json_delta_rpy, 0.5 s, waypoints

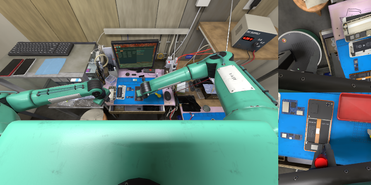R 493 -27 67, 26 10 -96, 29 -96 -2, 6. L 395 238 135, 0 0 -100, 91 -42 0, 26. Base. Head 0 60. Camera 122 1 765, 50 0 -87, 0 -100 0

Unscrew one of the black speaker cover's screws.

{"right": {"position": {"x": 1.6, "y": 3.9, "z": 5.7}, "rotation": {"roll": 0.4, "pitch": 0.9, "yaw": -34.0}, "grip": 0.00}, "left": {"position": {"x": -0.1, "y": 0.2, "z": -0.3}}, "base": {"forward": 0.0, "left": -0.1, "turn_left": 0.0}}
